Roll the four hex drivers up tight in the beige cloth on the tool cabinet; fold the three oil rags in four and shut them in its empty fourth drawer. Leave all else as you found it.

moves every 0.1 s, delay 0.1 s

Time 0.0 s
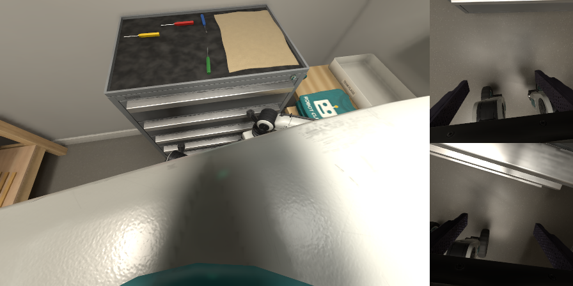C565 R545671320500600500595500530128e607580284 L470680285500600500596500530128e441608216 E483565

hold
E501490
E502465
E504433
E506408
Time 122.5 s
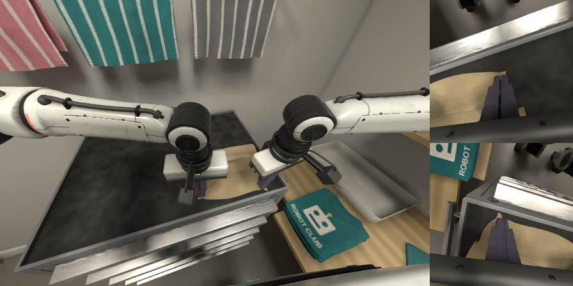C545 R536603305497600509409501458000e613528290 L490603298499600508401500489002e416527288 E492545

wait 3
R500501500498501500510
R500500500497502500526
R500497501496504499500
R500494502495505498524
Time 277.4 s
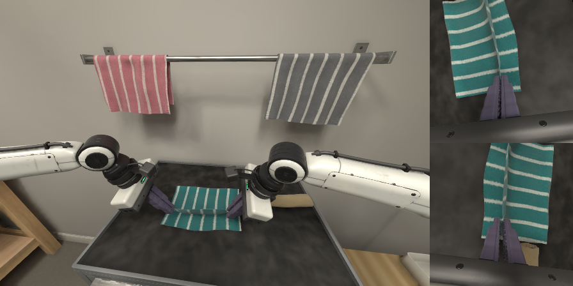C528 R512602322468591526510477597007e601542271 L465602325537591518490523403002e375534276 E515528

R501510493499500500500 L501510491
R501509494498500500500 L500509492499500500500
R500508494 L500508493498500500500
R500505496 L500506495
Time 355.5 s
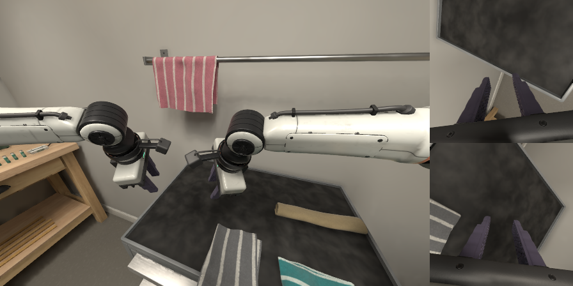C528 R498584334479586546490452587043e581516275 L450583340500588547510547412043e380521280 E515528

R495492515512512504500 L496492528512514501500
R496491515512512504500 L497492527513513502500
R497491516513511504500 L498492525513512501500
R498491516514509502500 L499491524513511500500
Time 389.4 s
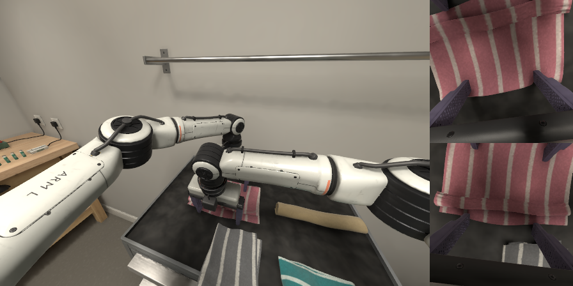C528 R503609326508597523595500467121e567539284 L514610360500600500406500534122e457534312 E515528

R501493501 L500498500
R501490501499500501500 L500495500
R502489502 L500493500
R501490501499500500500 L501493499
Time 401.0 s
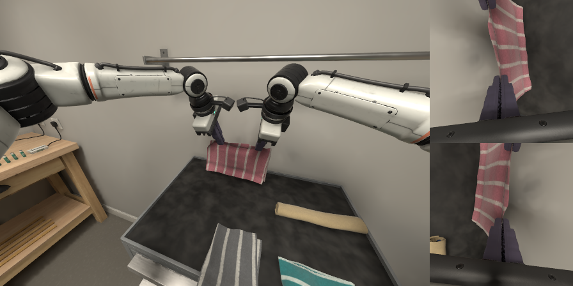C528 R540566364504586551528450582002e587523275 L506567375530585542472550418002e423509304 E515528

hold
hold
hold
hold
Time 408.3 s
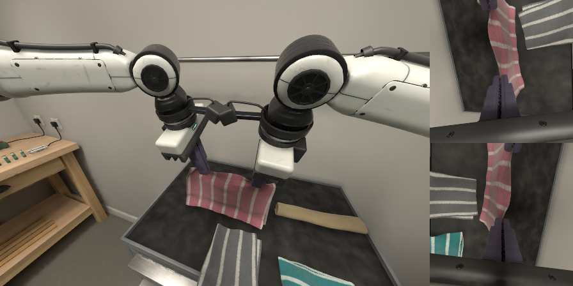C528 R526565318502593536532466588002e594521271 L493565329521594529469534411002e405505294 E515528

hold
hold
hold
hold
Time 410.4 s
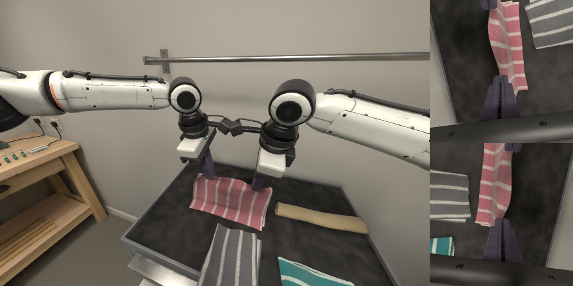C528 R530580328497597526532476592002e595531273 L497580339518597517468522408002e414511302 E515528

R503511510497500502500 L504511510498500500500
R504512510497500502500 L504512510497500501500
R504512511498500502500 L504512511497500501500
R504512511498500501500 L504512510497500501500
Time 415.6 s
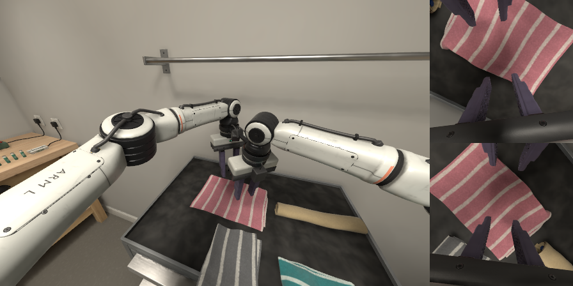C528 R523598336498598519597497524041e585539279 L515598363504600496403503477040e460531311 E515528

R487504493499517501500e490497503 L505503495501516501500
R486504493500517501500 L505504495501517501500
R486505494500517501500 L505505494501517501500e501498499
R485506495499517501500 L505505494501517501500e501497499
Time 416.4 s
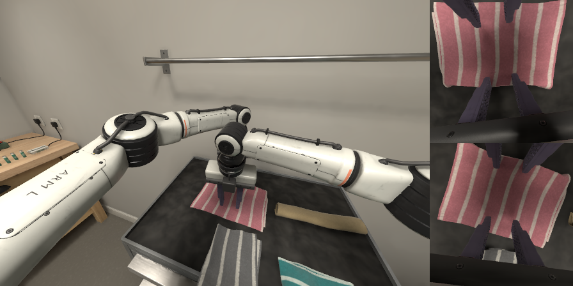C528 R511603331505598517597499475041e573540282 L519602358500600499403500525040e461532311 E515528

L502501498500503500500
hold
R500500500
hold
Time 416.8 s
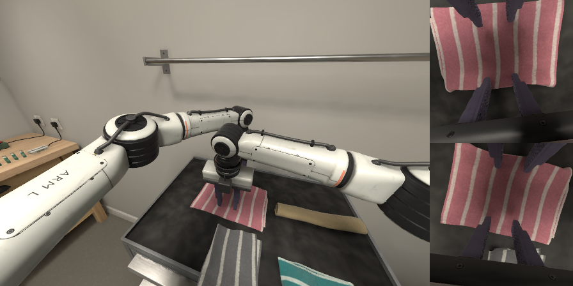C528 R511603331505598517596500472041e572540283 L520603358500600499404500528040e461532311 E515528

L500501501
R500501500 L500502501
R500503500 L500503500
R499506500500501500500 L501506500500501500500
R499509500500502500500 L501508500500502500500
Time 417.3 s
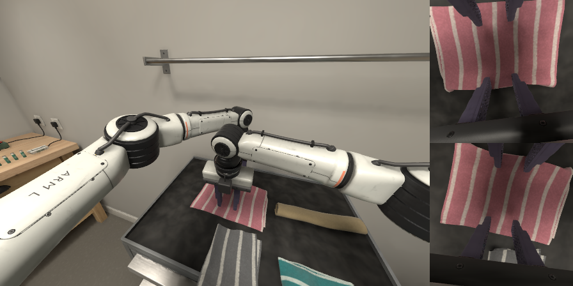C528 R510603331505598517596500472041e572540283 L520603358500600499404500528040e461533311 E515528

R499510500500502500500 L502509500500502500500
R500510500500502500500 L502510501500502500500
R500509500500502500500 L502510501500502500500
R499509500500502500500 L501509500500502500500
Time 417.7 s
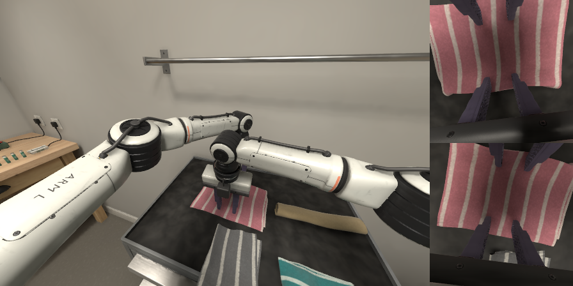C528 R510608331505599516595500469041e572543283 L520608358500600499405500531040e463536311 E515528

R499507500 L501506500
R500504500 L501504500
hold
hold
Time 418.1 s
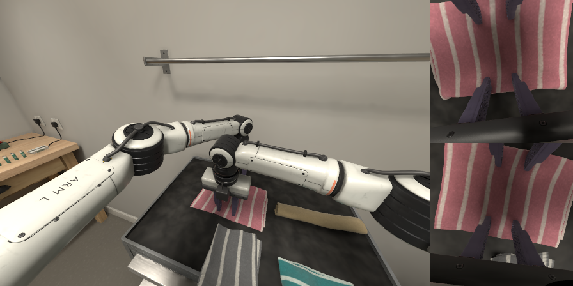C528 R510610331506598517595500467041e571544283 L521610358500600499405500532040e463537311 E515528

R500504500499500500493 L500501501500501500493
hold
L500501500500500500500
hold
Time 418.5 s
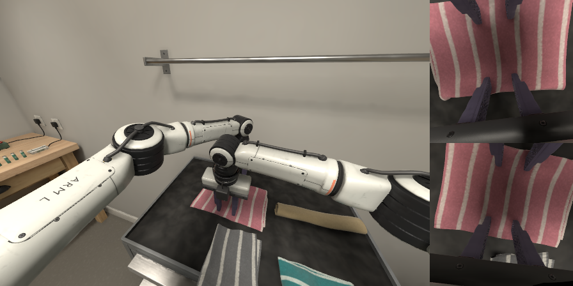C528 R510610331506599516595500467034e571544283 L521610358500600499406500533034e463537311 E515528

hold
hold
R501503500500500500494 L500501501500500500494
hold
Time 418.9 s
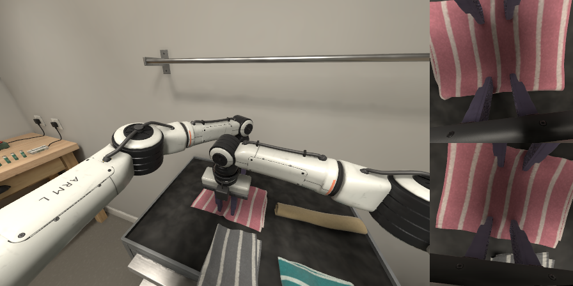C528 R510610331505599516595500467028e571544283 L521610358500600499406500533028e463537311 E515528

hold
hold
R500503500500500499494 L500501500500500500494
hold
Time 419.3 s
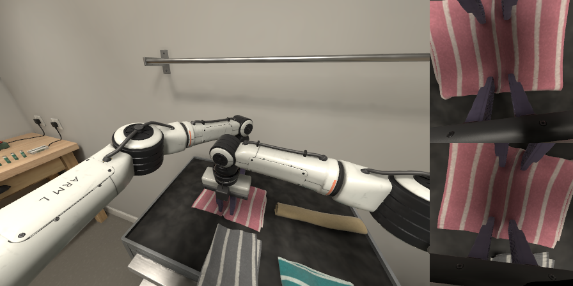C528 R510610331506598516594500467022e571544283 L521610358500600500406500533022e463537311 E515528

hold
hold
R501504500500500500494 L500501501500500500494
hold
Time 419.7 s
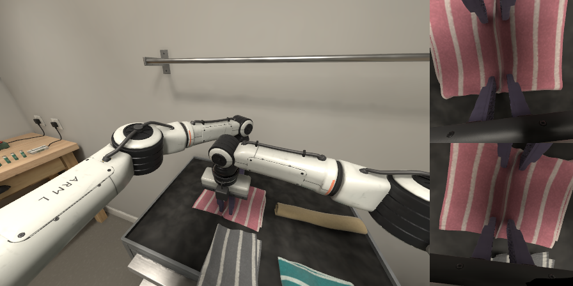C528 R510610331506598517594500467016e571544283 L521610358500600500406500533016e463537311 E515528

hold
hold
R501504500499500500494 L500501500500500500494
hold
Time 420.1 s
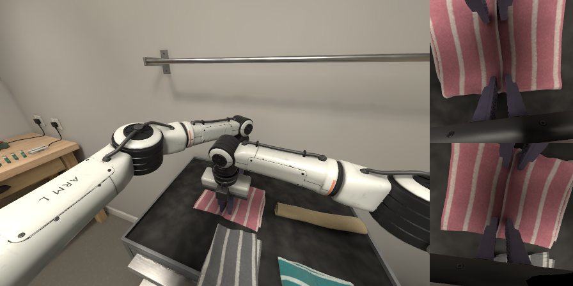C528 R510610331506598516594500467011e571544283 L521610358500600500406500533010e463537311 E515528

hold
hold
R501503500500500500496 L500501501499500500497
hold
R501504500500500500503 L500501500500500500504
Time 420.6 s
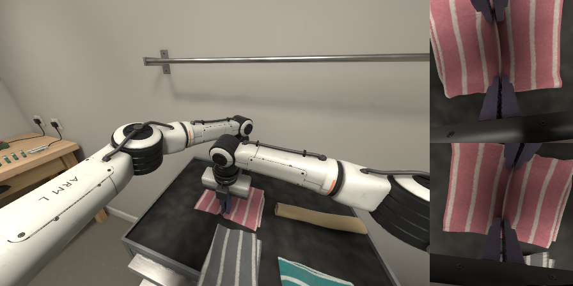C528 R510610331506599516594500467005e571544283 L521610358500600499406500533004e463537311 E515528

hold
R501504500500500499497 L500501501500500500497
L501501501500500500497
hold
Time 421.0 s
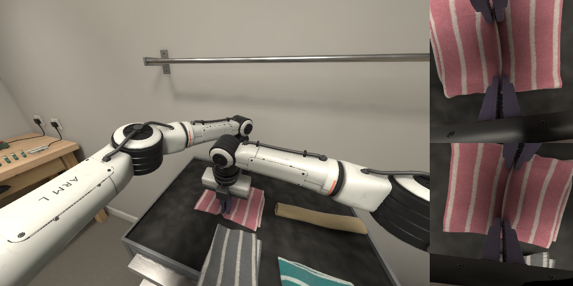C528 R510610331506598517594500467004e571544283 L521610358500600499406500533004e463537311 E515528

hold
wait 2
R501504500499499500504 L500501501500500500504
hold
hold
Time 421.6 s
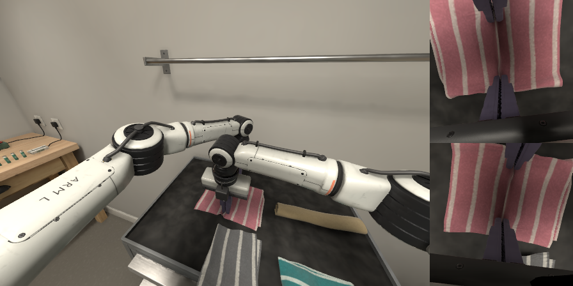C528 R510610331506599516595500467002e571544283 L521610358500600499406500533002e463537311 E515528

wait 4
R501501500 L500499500
R501498500 L500496500
R501493500 L500490501
R500487499 L500486500
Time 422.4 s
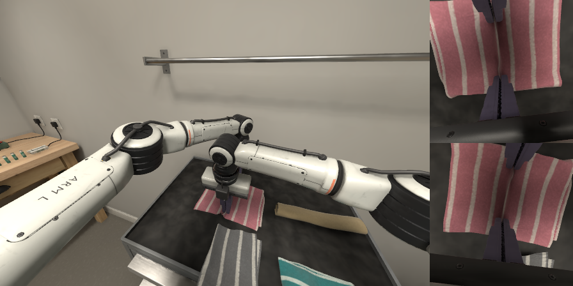C528 R510608331506599516595500467002e571543283 L521608358500600499406500533002e463536311 E515528

R500485499 L500485500
R500485500 L500485500e503490498
R500485500e498489500 L501485500
R500485500 L500486500
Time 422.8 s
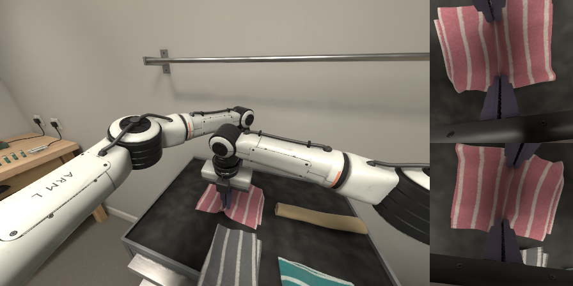C528 R510601331506599516595500468002e571539283 L521601358500600499406500533002e463531310 E515528

R500489500 L499489500
R500494500 L500493501
R500497500
L500500500
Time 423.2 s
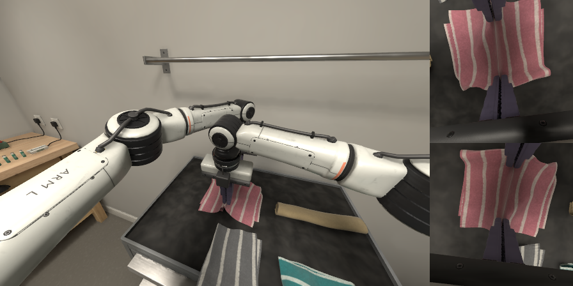C528 R510598331506599516595500468002e571537283 L521598358500600499406500533002e464530310 E515528

hold
hold
R500501500
R500503500 L500502500
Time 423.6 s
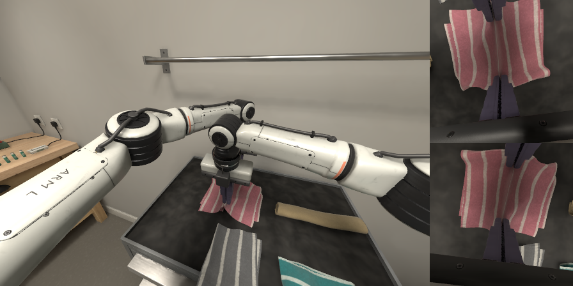C528 R510598331506599516595500468002e571537283 L521598358500600499406500533002e464530310 E515528

R500505500 L500505500
R500508500499501501500 L500509500
R500512500 L500512501
R500514500498500501500 L500514501
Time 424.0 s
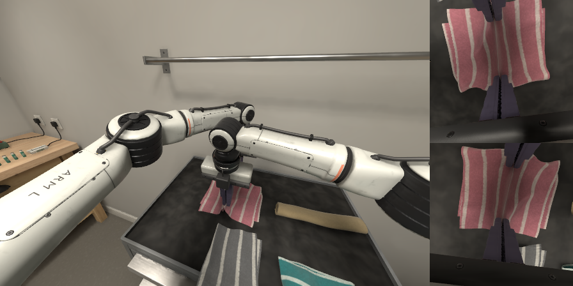C528 R510601331505599515594500467002e571539283 L521601359500600499406500533002e463532310 E515528

R500514500 L501514500
R500514500498500501500 L500514500
R500513500 L500513501
R500510500 L500509501
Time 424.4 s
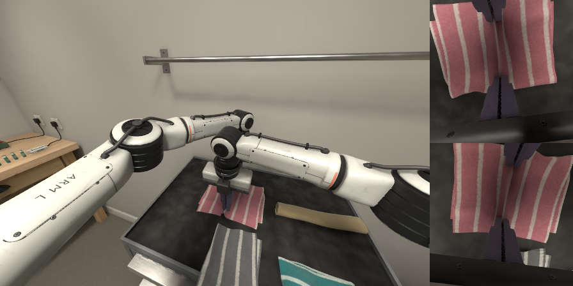C528 R510607331504599512594500467002e571543283 L521607359500600499406500533002e463535311 E515528

R500506500499500500510 L501506500501500500510
R500503500499500500505 L500503500501500500505
R500501500500500500517 L500501500500500499516
R500501501500500500500
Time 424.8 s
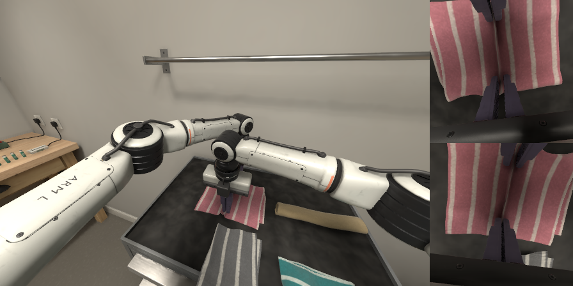C528 R510609331504599512594500467012e571544283 L521609359500600500406500533005e463536311 E515528

R500501501499500501521 L500500499500500500528
hold
R501500501499500500516 L500500499500500500533
R501500501499500500500
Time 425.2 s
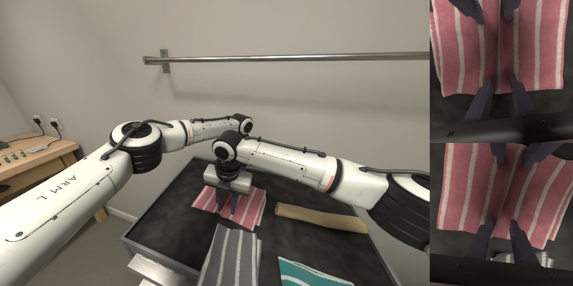C528 R510609332504599510594500467044e570544283 L521609358500600500406500533044e462536311 E515528

R500501501499500500511 L499501499500500500511
R500501501
R500500501499500500503 L500500499500500500503
hold
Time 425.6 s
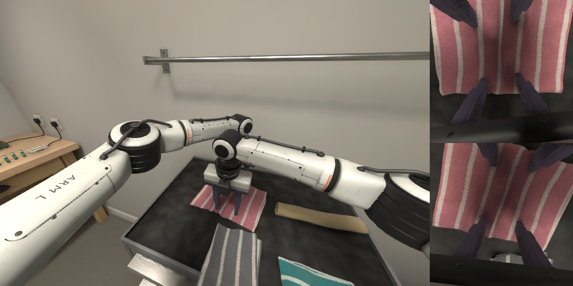C528 R510609332503600509594500467058e570544283 L520609358500600500406500533058e462536311 E515528

R500501501
L499500500
hold
L500501500
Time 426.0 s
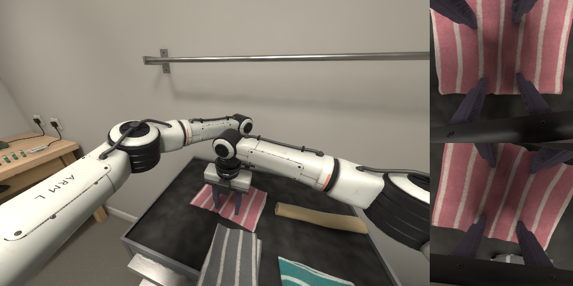C528 R510609332503600509594500467058e570544283 L520609358500600500406500533058e461536312 E515528

R501502500
R501503500 L500503500e502498500
R500504500 L500503500
L500503500
R500505500
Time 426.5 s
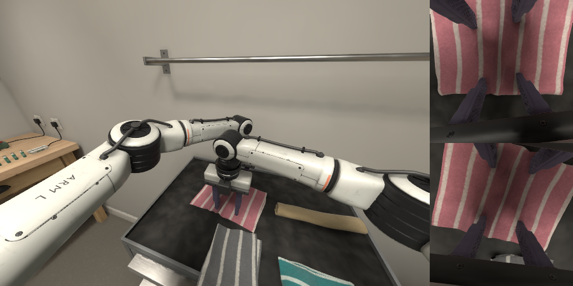C528 R510610332503600509594500467058e570545283 L520610358500600500406500533058e462535312 E515528

hold
R501505500499500500493 L500503501500500500493
hold
hold
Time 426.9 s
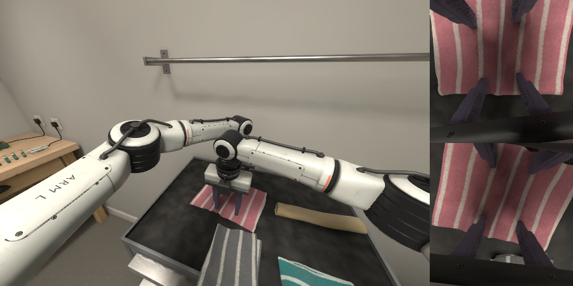C528 R510610332502600509594501467058e570545283 L520610358500600500406500533058e462535312 E515528

R500505500500500499504 L500503500499500500504
hold
hold
hold
R501505500499500500493 L500503500500500500493
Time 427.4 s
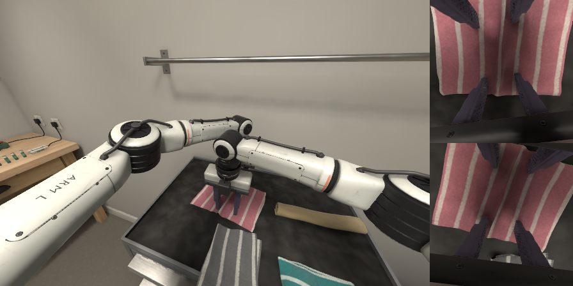C528 R510610332503600509594500467052e570545283 L520610358500600500406500533052e462536312 E515528

hold
hold
R500505500500500499504
hold
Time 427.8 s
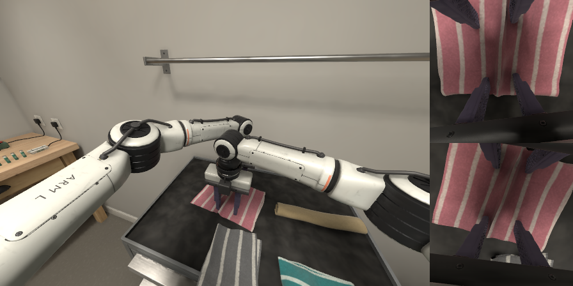C528 R510610332502600509594501467045e570545283 L520610358500600500406500533045e461535312 E515528

hold
R501505500499500500493 L500503501499500500493
hold
L500503500500500500500
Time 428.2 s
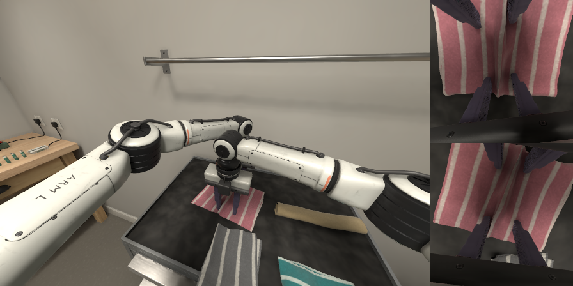C528 R510610332502600509594501467046e570545283 L520610358500600500406500533038e462536312 E515528

R501505500500500499500
hold
hold
R501505500499500499493 L500503501500500500493
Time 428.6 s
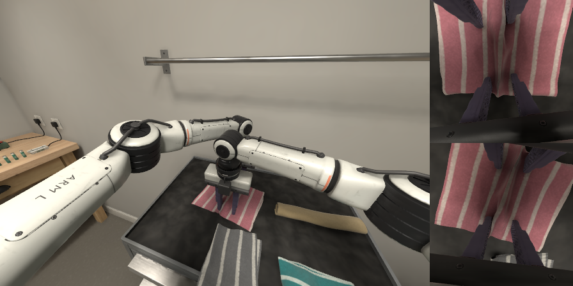C528 R510610332502600509594501467039e570545283 L520610358500600500406500533038e462536312 E515528

hold
hold
L500503500499500500504
hold
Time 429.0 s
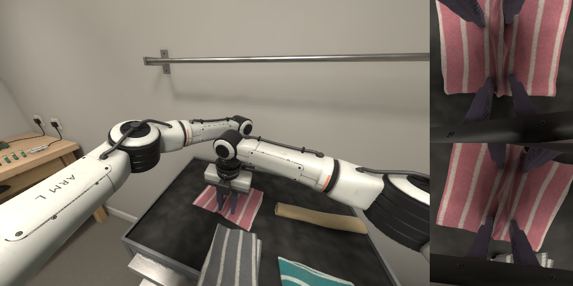C528 R510610332503600508594500467032e570545283 L520610358500600500406500533031e462536312 E515528

hold
R501505500500500500493 L500503500500500500493
hold
hold
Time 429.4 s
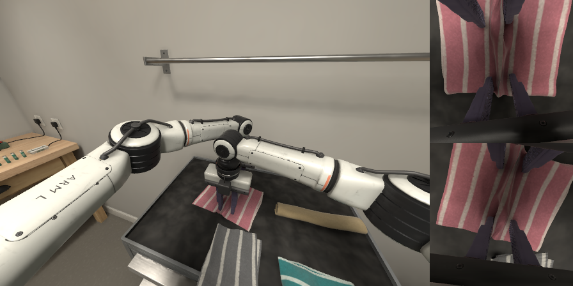C528 R510610332502600509594501467032e570545283 L520610358500600500406500533032e461536312 E515528

L500503501500500500504
hold
hold
R501505500499500499493 L500503500499500500493
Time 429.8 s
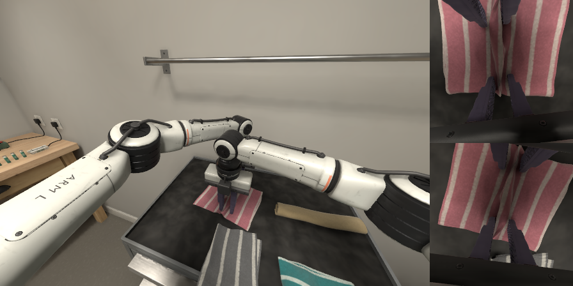C528 R510610332502600509594501467025e570545283 L520610358501600500406500533026e461536312 E515528

hold
hold
hold
R501505500500500499493 L500503501500500500493
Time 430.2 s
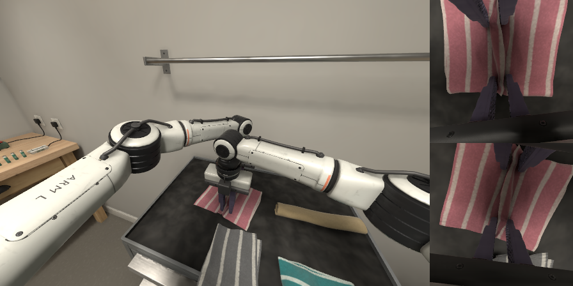C528 R510610332502600508594500467018e570545283 L520610358501600500406501533019e462536312 E515528

hold
hold
R501505500499500500496 L500503501500500501495
hold
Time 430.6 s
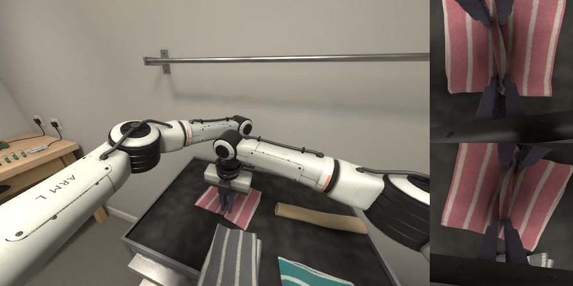C528 R510610332503600509594500467008e570545283 L520610358500600500406501533006e462536312 E515528

R501505500500500500497 L500503501500500500500
R501505500500500499500 L500503501500500500497
hold
L500503501
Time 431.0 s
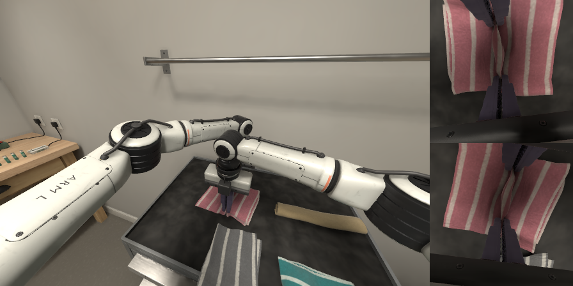C528 R510610332503600509594501467005e570545284 L520610358500600500406500533004e462536312 E515528

R501505500499500500497
hold
L500503501500500500504
R501505500500500499504
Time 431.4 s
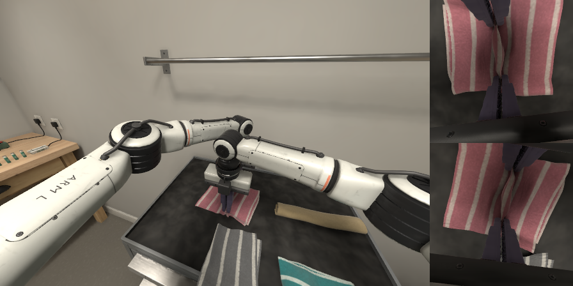C528 R510610332503600509594501466004e570545283 L520610358500600500406500533004e462536312 E515528

hold
R501505500499500500500
hold
hold
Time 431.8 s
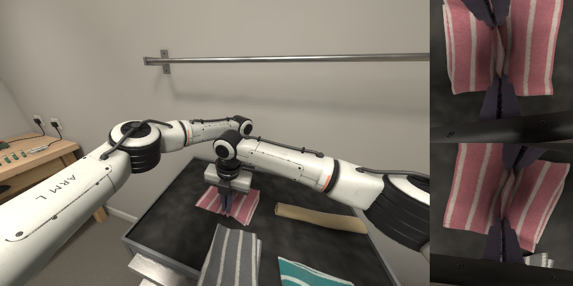C528 R510610332502600509594501466005e570545283 L520610358500600500406500533004e462536312 E515528

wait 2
R501503500 L500500501
R501499500 L500497501
R501493500 L500492501
R500487500 L500486500
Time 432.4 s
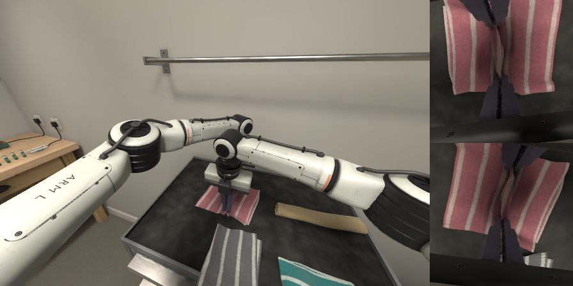C528 R510608332503600508594500466005e570544283 L520608358500600500406500533004e462535311 E515528

R499483499 L500483500
R499483499e499489500 L500483500
R500484500e500488499 L500484500
R500484500 L500484500e501492498
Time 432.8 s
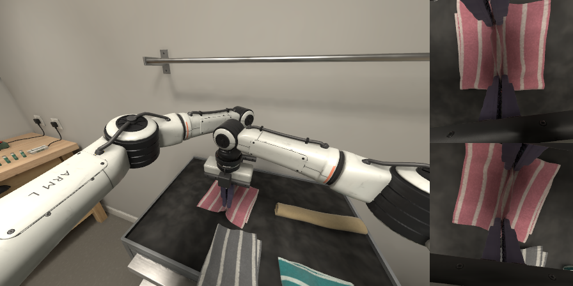C528 R510602332503600508594500466005e570541283 L520602358500600500406500533004e462532311 E515528

R500484500 L500484499e501490498
R500483500 L500483499
R500484499500499500500 L500484500500499500500
R500484499500498500500 L500484500499498500500
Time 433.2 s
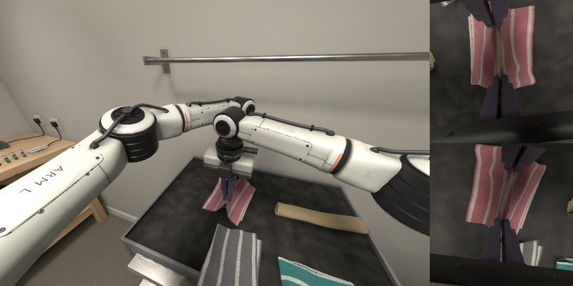C528 R510594332503600508594500467005e569535283 L520593358500600500405500532004e462527310 E515528

R500484499500497500500 L499485499499498500500
R501484499500497500500 L499484499499497500500
R502484498500497500500 L498483499500496500500
R502485498500496500500 L498484499500496500500
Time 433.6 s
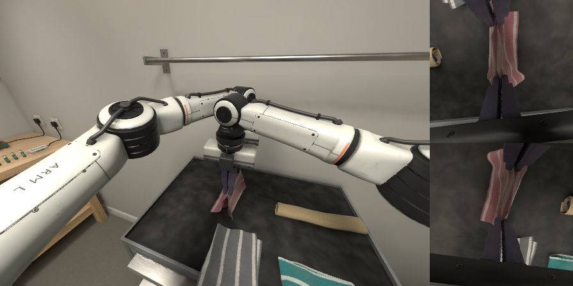C528 R511587331502600508596500471005e569532282 L520586357500600499404500528004e463525309 E515528

R502484497500496500500 L497484499499497500500
R502485497500497500500 L497485499499497500500
R502489498500497500500 L497489499500497501500
R501493499 L498493500
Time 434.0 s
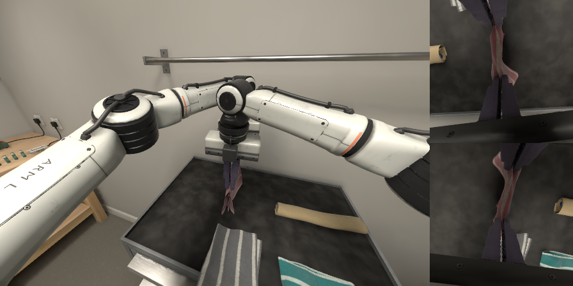C528 R512580330502600509597500476005e570529282 L518580357500600498403500523004e463522308 E515528

hold
R500499499
hold
R500500500
